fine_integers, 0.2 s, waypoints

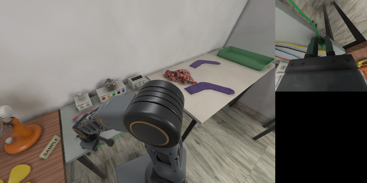R 304 271 17, 6 10 -99, -89 45 -1, 24. Base. Camera 17 137 589, 68 -26 -68, -36 -93 0
30369,27065,1694,-15984,25838,861,2400,0,0,0

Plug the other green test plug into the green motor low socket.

30375,27069,1704,-15982,25833,862,0,8,0,4
